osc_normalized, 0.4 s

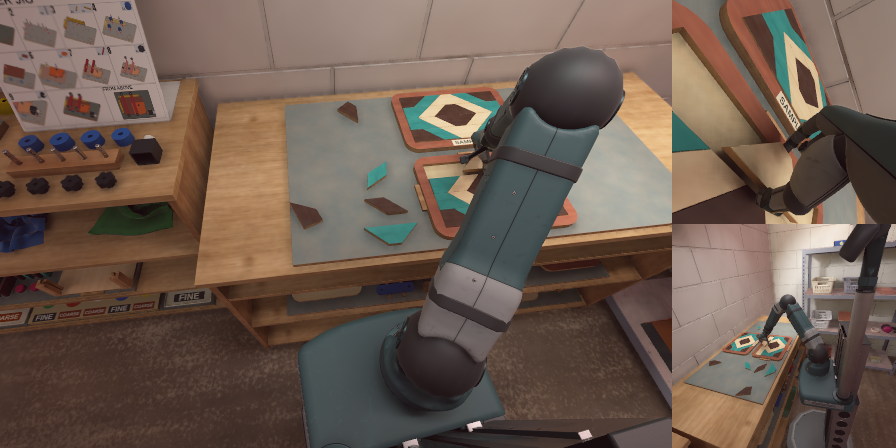R 538 -395 51, -12 -36 -92, 98 -18 -5, 33, tips 15 14 124, 15 80 125, 6 45 63. Base. Head -13 57. Camera 8 158 712, 53 -12 -84, -22 -98 0

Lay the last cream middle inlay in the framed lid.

[0.001, 0.001, -0.025, 0.000, 0.000, 0.000, 0.62, 0.001, -0.009, 0.003, -0.003, 0.009, 0.003, 0.000, 0.000, 0.000, 0.000, 0.000, 0.000, 0.000, 0.000]
